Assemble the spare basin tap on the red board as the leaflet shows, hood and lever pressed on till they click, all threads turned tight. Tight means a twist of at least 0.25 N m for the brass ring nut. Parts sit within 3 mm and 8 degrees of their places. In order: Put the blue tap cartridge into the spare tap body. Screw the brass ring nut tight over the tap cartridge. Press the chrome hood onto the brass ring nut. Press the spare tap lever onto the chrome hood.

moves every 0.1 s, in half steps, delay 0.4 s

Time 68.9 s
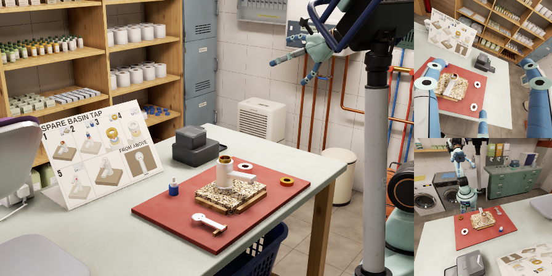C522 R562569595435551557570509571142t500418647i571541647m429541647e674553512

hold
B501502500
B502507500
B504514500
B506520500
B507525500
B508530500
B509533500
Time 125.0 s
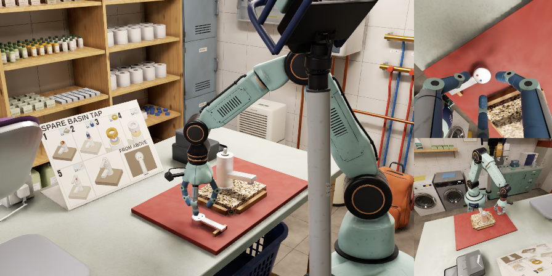C522 R492673552500600501516499599054t500465646i530517647m470518646e562560539

R500514500t500504501i498499501m503498501
R500508500t500511500m508495500
R500506500t500506500m504497500
Rt500500499i496498500m499500500
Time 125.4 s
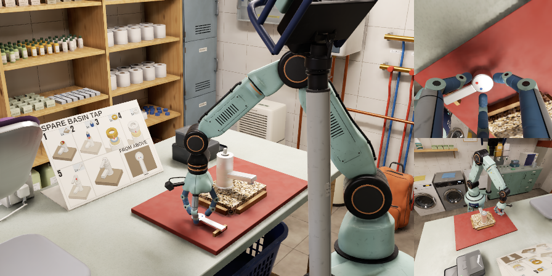C522 R492681552500600501516499599044t500469646i525514645m475515645e558562540

Rt500508497i492495497m509495496
R500502500t500521491i477486488m525485487
Rt500527488i471483482m532482481
R500496500
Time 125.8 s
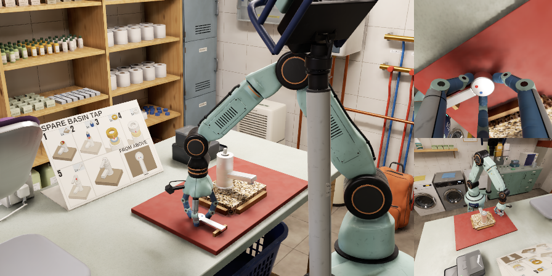C522 R492683552500600501516499599040t500472647i525514647m475515647e557563540

R499474502498500499500m530482482
R502448504
R509424517
R514410532t500527486i468482479m533480478
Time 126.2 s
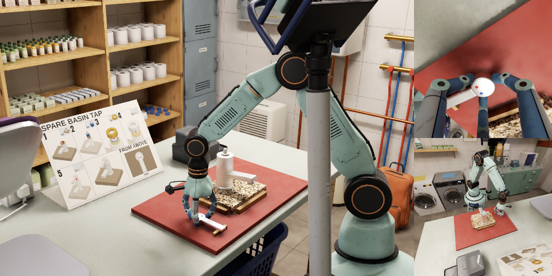C522 R492683552500600501516499599037t500474646i523513646m477514646e557563540

R520404545t500530484i465480476m536478475
R524410549498502499500t500533481i462479471m539476470
R524410554i462478472
R524414554
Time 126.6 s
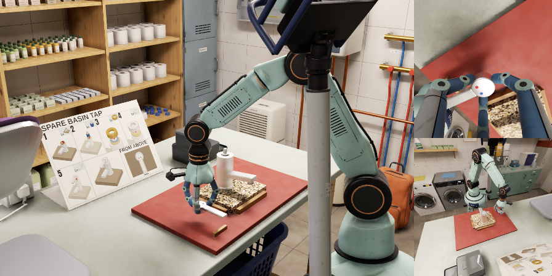C522 R494670554500600500516500599037t500474646i523513646m477514646e563560539

R527422560
R529430569
R534440579
R539454584
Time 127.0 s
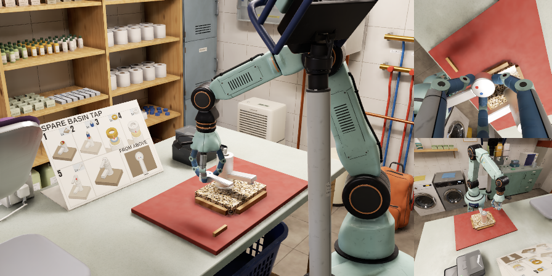C522 R499650565500600499517501599036t500475646i522513646m476514646e574555539

R542470590
R540486589
R532506571
R519522542
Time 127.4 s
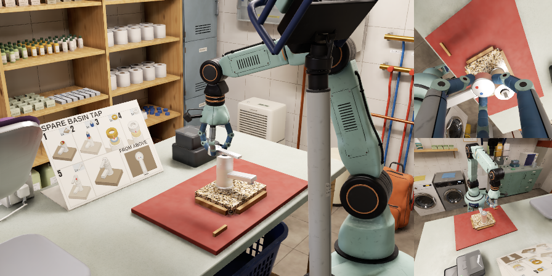C522 R506635581500600499517501599036t500475646i522513646m476514646e580553540

R509524520
R501518505
R500514500
R499512497
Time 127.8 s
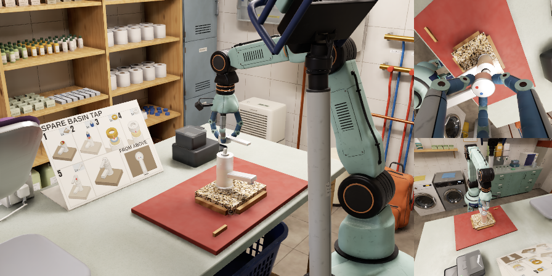C522 R513634598500600499517501599036t500475646i522513646m476514646e580554545

R500508500
hold
R500500500
hold
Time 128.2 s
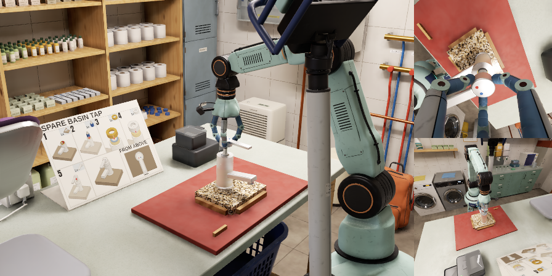C522 R514638599500600499517501599036t500475646i522513646m476514646e579555546

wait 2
R498504496
R496508495500498500500
R498510496t500532482i462479472m540477470
R500510500
R500510500
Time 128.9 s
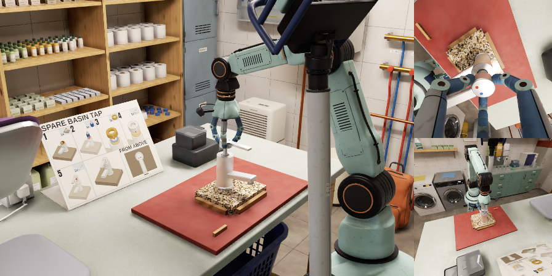C522 R514639599500600500517500599036t500475646i522513646m476514646e579555546

R500510500
R500510500
R500510500
R500510500
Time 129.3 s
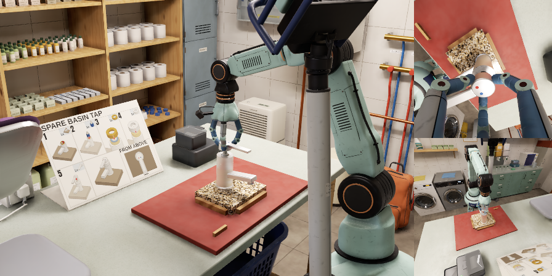C522 R513641599500600500516500599036t500475646i522514646m476514646e579555546

R500510500
R500510500
R500510500
R500514500
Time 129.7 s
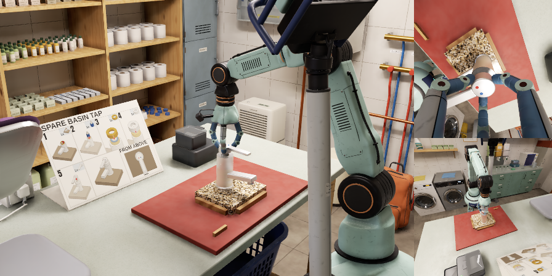C522 R513643599500600500516500599036t500475646i522514646m476514646e578555547

R500518500
R500522500
R500524500t500532482i463477472m539477471
R499500502500500500500
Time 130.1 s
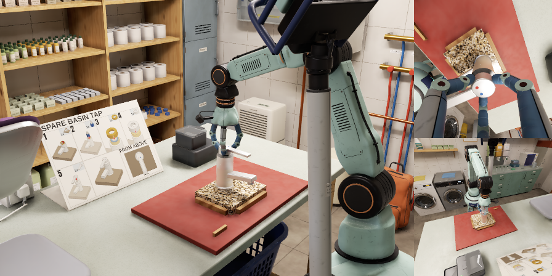C522 R513644599500600500516500599036t500475646i522514645m476514646e578556547

hold
hold
hold
hold
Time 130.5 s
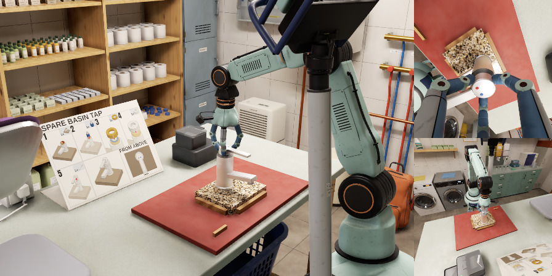C522 R513645599500600500516500599036t500476645i522514645m477514645e578556547

hold
R498498499498500499500
R500496500
hold
hold
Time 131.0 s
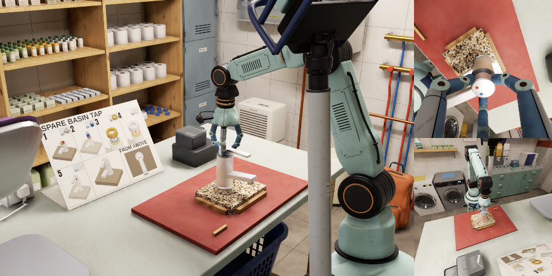C522 R513645599500600500516500599036t500475646i522513645m476514646e578555547

R498500499t500525488i470483482m531482481
Rt500509497i489493496m512493496
R500498500t500499500i501500500m499500500
R500490500t500497500i503501500m498501500
R501470498t500495500i504502500m497502500
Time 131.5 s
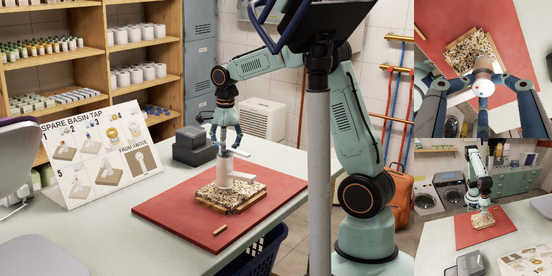C522 R513645599500600499516500599036t500475646i522514645m476514646e578556547

R502450497502500504500t500484500i513508500m487507500
R510440492511500513500i513507500
R515442486522500525500t500490500i509505500m491505500
R520444482530500532500m497502500
R522446478532500536500
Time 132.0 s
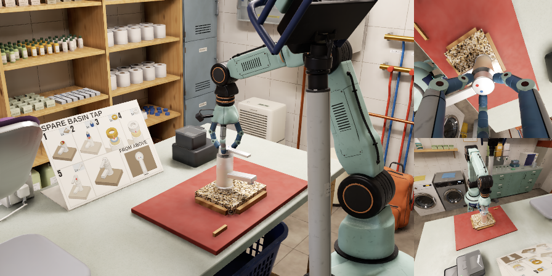C522 R513642599500600499516501599043t500471646i525515646m473515646e579555547

R524448479533500538500
R524450479535500539500
R524450479535498539500
R521452480533498538500
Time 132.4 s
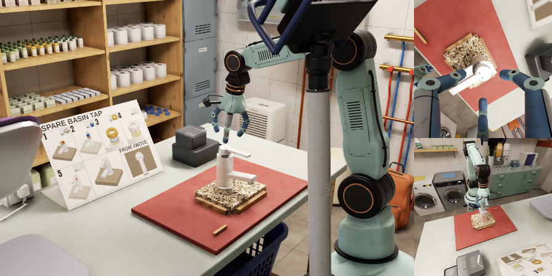C522 R516629597484598514517489598069t500457646i537521646m463522647e593549535

R518458485528500531500
R514468488522500525500
R506482494512500514500
R501494498
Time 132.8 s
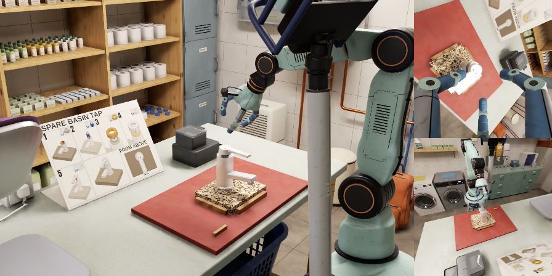C522 R520617593456582538523470592070t500457646i537521646m463522647e615547518

hold
hold
hold
hold
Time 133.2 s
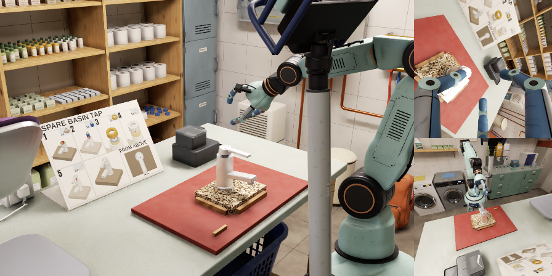C522 R523609591443565550530460586070t500457646i537521646m463522647e627549508

hold
hold
hold
hold
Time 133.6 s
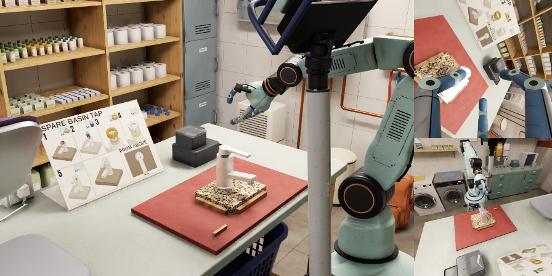C522 R523609591443565550530459586070t500457646i537521646m463522647e627549508

hold
hold
hold
hold
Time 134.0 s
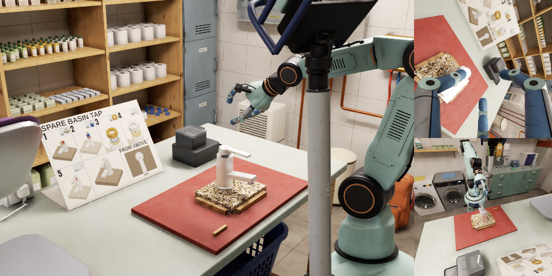C522 R523609591443565550530460586070t500457646i537521646m463522647e627549508

hold
hold
hold
hold
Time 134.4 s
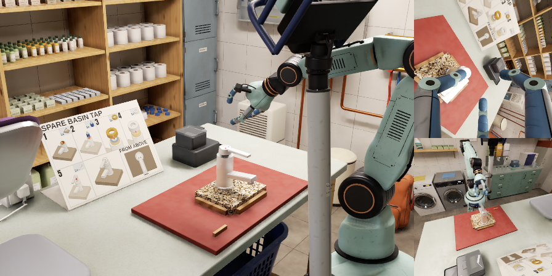C522 R523609591443565550530460586070t500457646i537521646m463522647e627549508

done
